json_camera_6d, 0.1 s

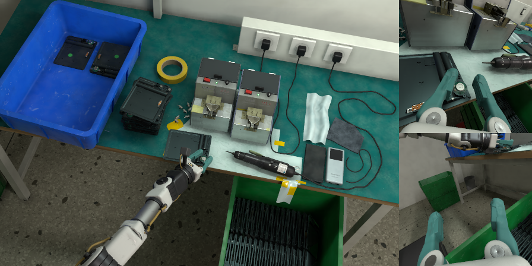R 137 446 1318, -74 -55 39, 67 -63 39, 72. L 14 78 1483, 58 -48 66, 78 54 -30, 23. Camera 1328, 5 -53 -84
{"right": {"position": [0.137, 0.446, 1.318], "rotation": [-0.032, -0.546, -0.837, 0.674, -0.630, 0.385], "gripper": 0.072}, "left": {"position": [0.014, 0.078, 1.483], "rotation": [0.211, -0.693, -0.689, 0.783, 0.542, -0.305], "gripper": 0.023}}

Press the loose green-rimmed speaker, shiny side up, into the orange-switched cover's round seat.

{"right": {"position": [0.137, 0.446, 1.318], "rotation": [-0.033, -0.545, -0.838, 0.674, -0.631, 0.384], "gripper": 0.072}, "left": {"position": [0.013, 0.077, 1.485], "rotation": [0.213, -0.694, -0.688, 0.783, 0.542, -0.304], "gripper": 0.023}}
